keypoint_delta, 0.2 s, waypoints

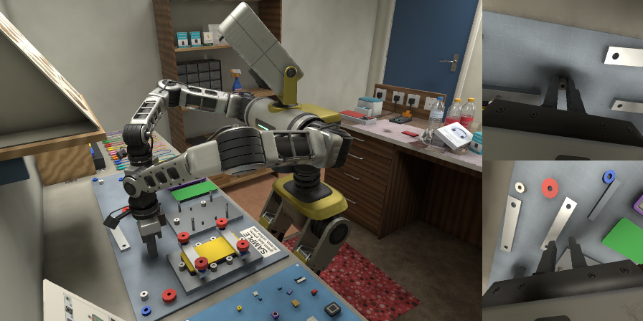R -307 491 821, 1 100 0, 29 -1 96, 24. L -257 552 643, -1 100 0, -45 0 89, 15. Base. Camera 1425, -1 42 91, 100 3 0

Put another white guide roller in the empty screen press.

R443518488493501503504501498 L503493502502501497498501505
